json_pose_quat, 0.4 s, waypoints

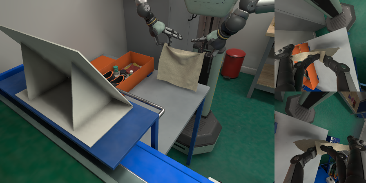R 367 -106 261, -27 50 -82, -33 76 56, 0, tips 0 -10 144, 23 80 145, 0 7 145, -23 88 141. L 364 111 262, -26 -51 -82, 33 75 -57, 0, tips 0 10 144, 23 -78 145, 0 -6 145, -23 -86 142. Base. Camera 1274 372 711, -62 -49 -61, -59 80 -5
{"right": {"position": [0.367, -0.106, 0.261], "rotation": [0.081, 0.202, -0.934, -0.285], "gripper": 0.000, "thumb": [0.000, -0.010, 0.144], "index": [0.023, 0.080, 0.145], "middle": [0.000, 0.007, 0.145], "ring": [-0.023, 0.088, 0.141]}, "left": {"position": [0.364, 0.111, 0.262], "rotation": [0.080, -0.199, -0.933, 0.289], "gripper": 0.000, "thumb": [0.000, 0.010, 0.144], "index": [0.023, -0.078, 0.145], "middle": [0.000, -0.006, 0.145], "ring": [-0.023, -0.086, 0.142]}, "base": [0.000, 0.000, 0.000]}

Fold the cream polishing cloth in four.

{"right": {"position": [0.367, -0.105, 0.254], "thumb": [0.000, -0.003, 0.141], "index": [0.023, 0.079, 0.145], "middle": [0.000, -0.002, 0.141], "ring": [-0.023, 0.089, 0.140]}, "left": {"position": [0.364, 0.111, 0.259], "thumb": [0.000, 0.004, 0.142], "index": [0.023, -0.077, 0.145], "middle": [0.000, 0.003, 0.141], "ring": [-0.023, -0.088, 0.141]}}
